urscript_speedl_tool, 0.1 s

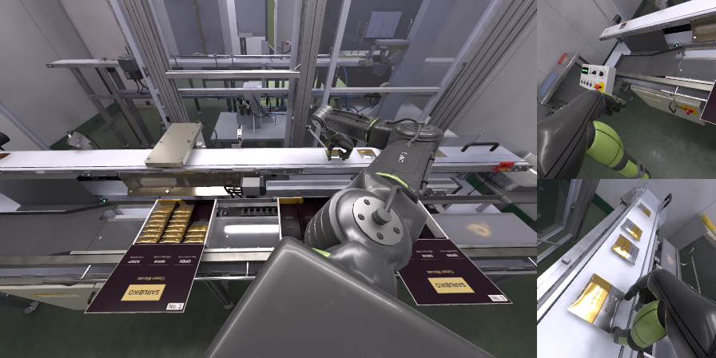R 297 484 612, 0 100 1, 100 0 -1, 29, tips 15 16 124, 15 78 125, 6 43 74, -10 40 67, -21 39 59. L -497 265 -52, 0 100 0, 83 0 -56, 96, tips 15 12 123, 21 -106 124, 4 -106 125, -13 -107 122, -28 -104 102. Base. Head -56 45. Camera 625, 0 71 71, 100 0 0

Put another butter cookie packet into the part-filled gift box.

speedl(in_tool([0.099, 0.007, 0.008, 0.00, 0.00, 0.00]), a=5) # right
rq_move(178) # right
set_thumb([0.000, 0.000, 0.000]) # right
set_index([0.000, 0.000, 0.000]) # right
set_middle([0.000, 0.000, 0.000]) # right
set_ring([0.000, 0.000, 0.000]) # right
set_little([0.000, 0.000, 0.000]) # right
speedl(in_tool([0.000, 0.000, 0.000, 0.00, 0.00, 0.00]), a=5) # left
rq_move(0) # left
set_thumb([0.000, 0.000, 0.000]) # left
set_index([0.000, 0.000, 0.000]) # left
set_middle([0.000, 0.000, 0.000]) # left
set_ring([0.000, 0.000, 0.000]) # left
set_little([0.000, 0.000, 0.000]) # left
set_base([0.000, 0.000, 0.00])
set_head([0.00, 0.00])
